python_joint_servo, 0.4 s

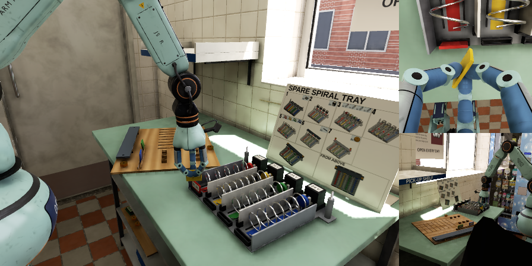R joints 14 33 115 6 22 107, 449 -107 94, 9 0 -100, -57 -82 -5, 2, tips 0 -13 146, 6 3 145, -6 3 145. Torso joints 313. Base. Camera 117 -648 451, 51 78 -35, 83 -55 0
arm.servo_j([0.238, 0.575, 2.009, 0.098, 0.392, 1.860])
arm.gripper.move(0.002)
arm.move_thumb(0.000, -0.013, 0.146)
arm.move_index(0.006, 0.003, 0.145)
arm.move_middle(-0.006, 0.003, 0.145)
torso.move(0.313)
base.move(0.000, 0.000, 0.000)

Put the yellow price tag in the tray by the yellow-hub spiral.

arm.servo_j([0.298, 0.593, 1.966, 0.109, 0.408, 2.339])
arm.gripper.move(0.000)
arm.move_thumb(0.000, -0.001, 0.140)
arm.move_index(0.003, -0.004, 0.142)
arm.move_middle(-0.003, -0.005, 0.142)
